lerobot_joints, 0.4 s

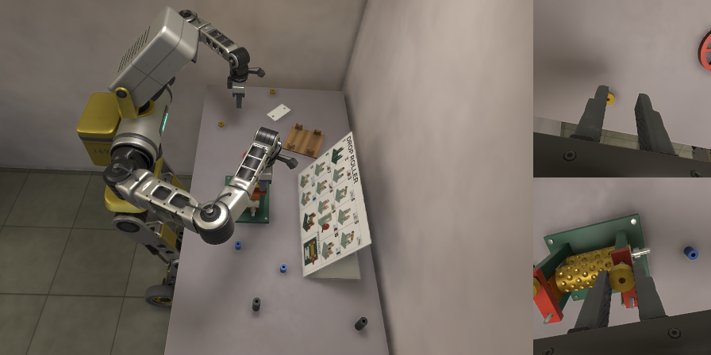R joints 101 33 -92 103 100 -92 -111, 423 -105 196, 0 0 -100, 1 -100 0, 24. L joints 110 83 -107 129 -87 90 48, 319 320 152, 0 0 -100, 2 -100 0, 29. Torso joints 442. Base. Camera 393 -799 1166, 4 59 -80, 100 2 6
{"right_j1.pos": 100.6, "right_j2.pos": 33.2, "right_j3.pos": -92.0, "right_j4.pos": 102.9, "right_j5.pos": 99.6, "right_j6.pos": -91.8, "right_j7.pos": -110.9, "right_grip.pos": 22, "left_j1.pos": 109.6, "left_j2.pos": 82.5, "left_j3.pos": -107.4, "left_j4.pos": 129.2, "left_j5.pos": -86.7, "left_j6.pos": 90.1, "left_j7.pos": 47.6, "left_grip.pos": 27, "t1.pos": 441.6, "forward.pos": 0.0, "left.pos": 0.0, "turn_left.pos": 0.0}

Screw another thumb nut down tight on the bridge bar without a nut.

{"right_j1.pos": 101.0, "right_j2.pos": 33.2, "right_j3.pos": -93.4, "right_j4.pos": 103.0, "right_j5.pos": 99.6, "right_j6.pos": -90.6, "right_j7.pos": -111.0, "right_grip.pos": 0, "left_j1.pos": 109.7, "left_j2.pos": 82.5, "left_j3.pos": -107.3, "left_j4.pos": 129.2, "left_j5.pos": -86.7, "left_j6.pos": 90.1, "left_j7.pos": 47.6, "left_grip.pos": 27, "t1.pos": 441.2, "forward.pos": 0.0, "left.pos": 0.0, "turn_left.pos": 0.0}
